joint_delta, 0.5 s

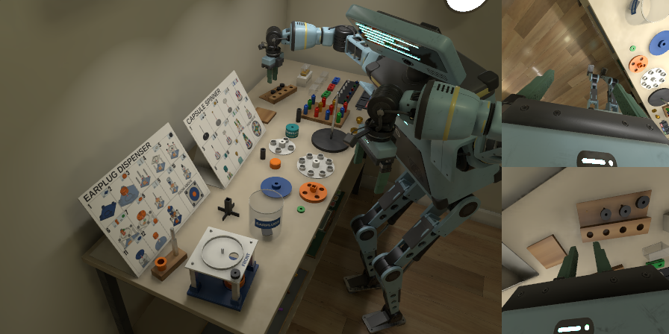R joints 137 93 -112 76 -90 89 36, 363 -699 122, -1 1 -100, -79 -61 0, 30. L joints 10 134 36 113 134 -84 41, 398 291 356, 0 -1 -100, 0 -100 1, 110. Torso joints 412. Base. Camera 890 1021 1048, -19 -75 -63, -97 24 1

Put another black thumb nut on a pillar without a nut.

R399439451307597382340500 B500500500
